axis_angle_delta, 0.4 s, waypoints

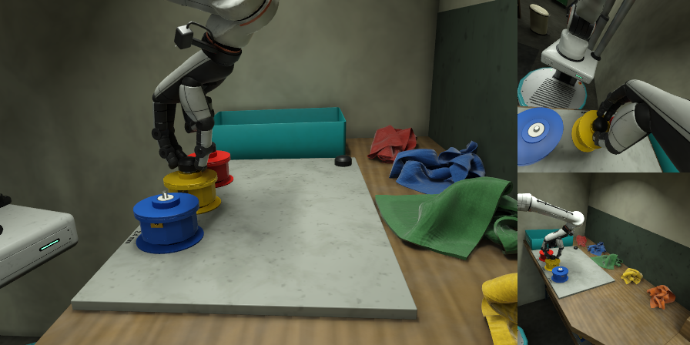R 490 192 905, -1 -1 -100, -97 24 0, 36, tips 20 36 177, 34 92 178, 9 94 177, -14 59 81, -31 58 73. Base. Camera 898 -397 1095, -40 87 -30, 92 40 -5

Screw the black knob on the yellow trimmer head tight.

position: 0.0 0.1 0.0; rotation: 0.01 0.00 1.00 37.9; gripper: 5.1; thumb: 0.1 -0.6 0.0; index: 0.0 1.0 0.0; middle: 0.0 0.7 0.0; ring: 0.0 -0.1 0.9; little: 0.0 0.0 0.4
base: 0.0 0.0 0.0
